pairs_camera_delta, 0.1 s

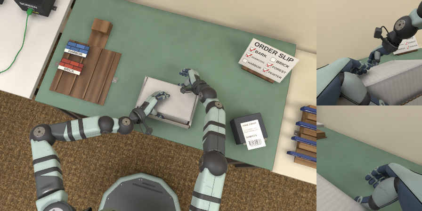R 103 -119 1196, -56 8 82, 20 -95 23, 40, tips 12 13 105, 18 66 105, 3 66 105, -11 66 102. L 26 2 1122, 70 10 71, -22 97 9, 81, tips 11 8 103, 17 -85 105, 3 -86 105, -9 -89 101. Base. Camera 1190, -1 -23 -97

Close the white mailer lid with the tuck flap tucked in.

R: position x=-1 y=+0 z=+1 rotation rx=-0.1 ry=+0.0 rz=+0.0 grip=+5 thumb thumb_x=+1 thumb_y=-5 thumb_z=+0 index index_x=+0 index_y=+0 index_z=+0 ring ring_x=+0 ring_y=+0 ring_z=+0 | L: position x=+0 y=+1 z=+5 rotation rx=-1.1 ry=-0.3 rz=+0.1 grip=-15 thumb thumb_x=+1 thumb_y=-2 thumb_z=+1 index index_x=+0 index_y=+3 index_z=+0 middle middle_x=+0 middle_y=+1 middle_z=+0 ring ring_x=-2 ring_y=+5 ring_z=+2 | base forward=+0 left=+0 turn_left=+0.0
